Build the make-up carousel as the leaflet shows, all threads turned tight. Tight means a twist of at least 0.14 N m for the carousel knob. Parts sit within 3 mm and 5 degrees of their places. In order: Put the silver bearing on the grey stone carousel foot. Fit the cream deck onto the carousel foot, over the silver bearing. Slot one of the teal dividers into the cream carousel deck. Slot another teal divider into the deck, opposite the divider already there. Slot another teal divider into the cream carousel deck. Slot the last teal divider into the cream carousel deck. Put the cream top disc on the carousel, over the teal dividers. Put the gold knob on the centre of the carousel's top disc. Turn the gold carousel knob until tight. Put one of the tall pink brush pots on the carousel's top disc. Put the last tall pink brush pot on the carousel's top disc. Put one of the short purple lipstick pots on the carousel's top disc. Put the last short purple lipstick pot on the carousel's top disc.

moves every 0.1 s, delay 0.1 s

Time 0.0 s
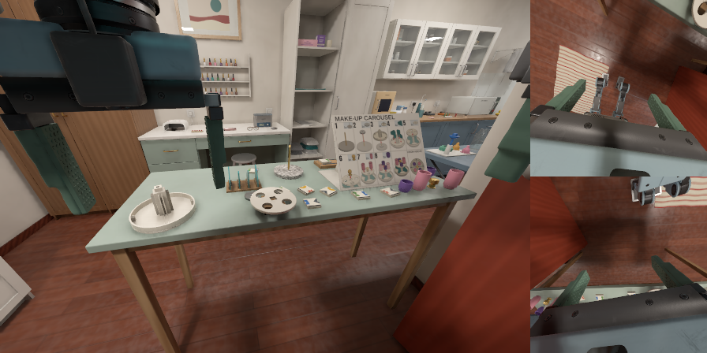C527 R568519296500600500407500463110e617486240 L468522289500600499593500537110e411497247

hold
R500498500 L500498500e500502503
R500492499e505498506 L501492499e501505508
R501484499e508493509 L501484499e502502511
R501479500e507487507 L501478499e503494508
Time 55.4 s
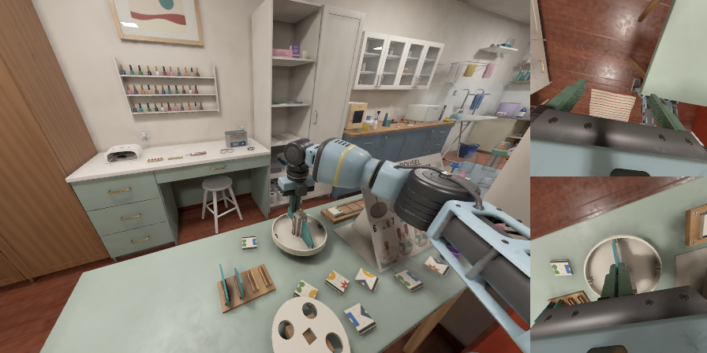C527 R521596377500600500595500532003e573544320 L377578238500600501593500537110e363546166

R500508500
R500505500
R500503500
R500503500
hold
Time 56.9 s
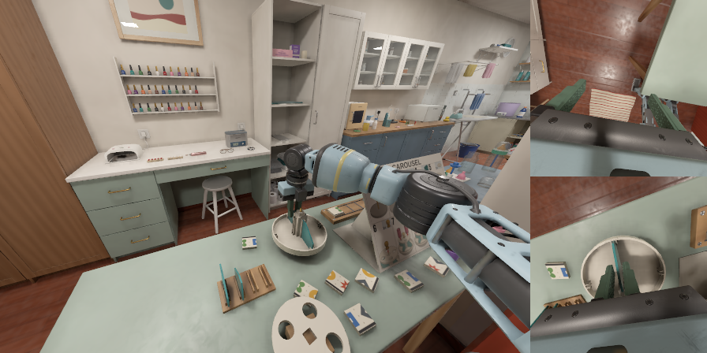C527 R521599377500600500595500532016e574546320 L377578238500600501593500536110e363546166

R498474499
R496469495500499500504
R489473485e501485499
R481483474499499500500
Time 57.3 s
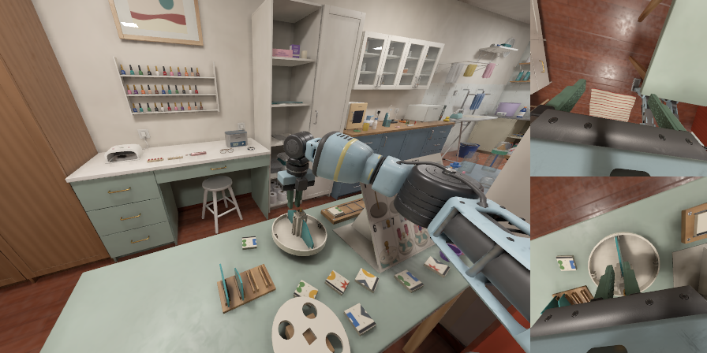C527 R520588375499600501594500533020e573542320 L377578238500600501593500536110e363546166

R472492462499498500500
R465498454500498500500
R461500450500498500500e493498501
R460500448500498500500e486496502
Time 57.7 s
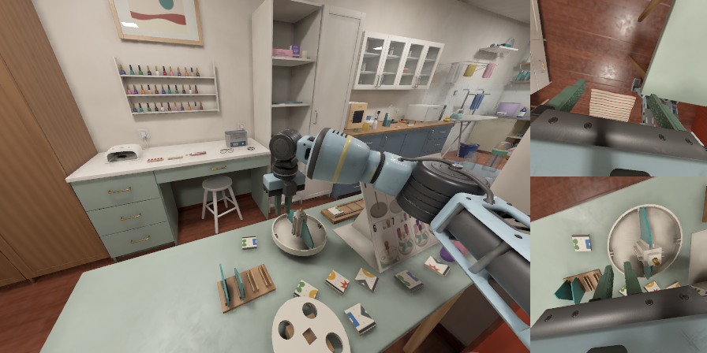C527 R507585358500600501594500535020e574540319 L377578238500600501593500536110e363546166

R460500447499498500500e482496502
R460501447499497500500
R462501450
R464501453500498500500
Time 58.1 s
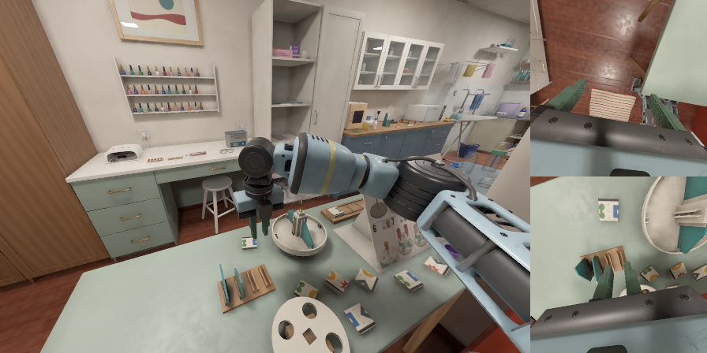C527 R490585336500600500592500539020e567539320 L377578238500600501593500536110e363546166

R472508464
R482516476499499500500e485503500
R491517487499499500500e492504500
R497513495
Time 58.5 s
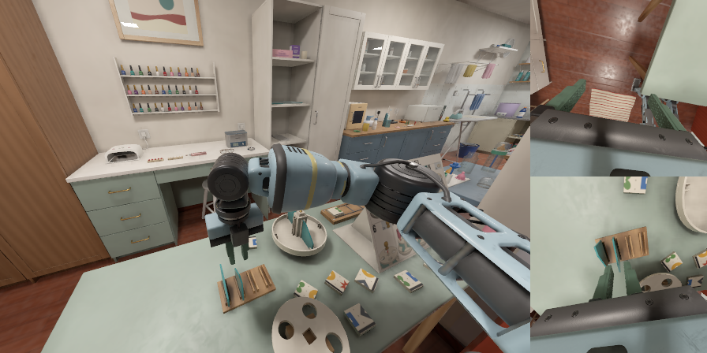C527 R479590322500600500592500540020e557540321 L377579238500600501593500536110e363547166

R499509499
R500504500
hold
hold
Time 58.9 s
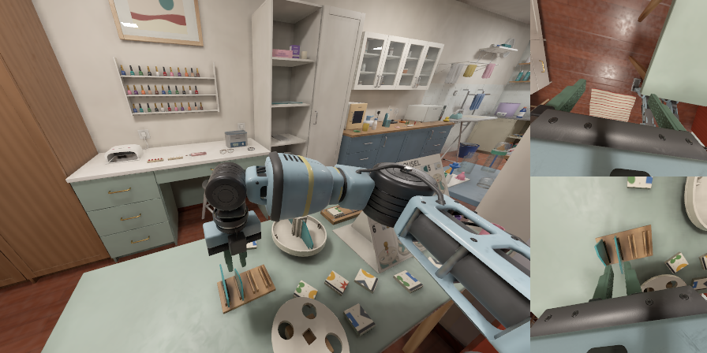C527 R479593321500600500591500540020e556542321 L377579238500600501593500536110e363547166

R500500501
hold
hold
hold
R501507500
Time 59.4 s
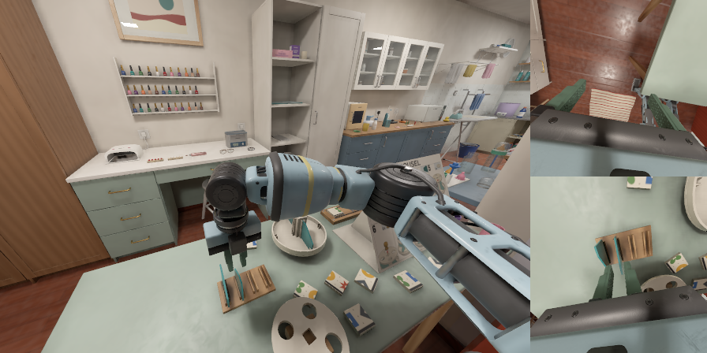C527 R479593321500600500591500540020e556542321 L377579238500600501593500536110e363547166

R501515500
R501523500
R501525500
R501521500
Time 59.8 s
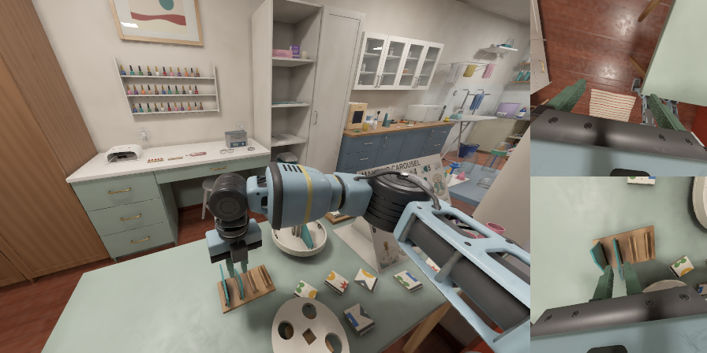C527 R479600321500600500591500540020e556545321 L377579238500600501593500536110e363547166

R500513500
R499507500501500500500
R500504500
hold
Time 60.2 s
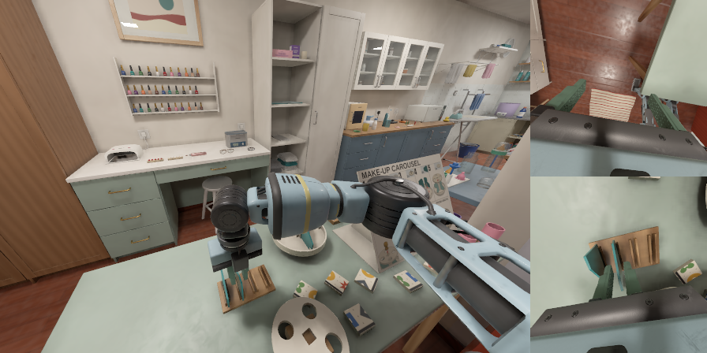C527 R479606321500600500591500540020e557549321 L377579238500600501593500537110e363547166

hold
R500500500500500500480
hold
hold
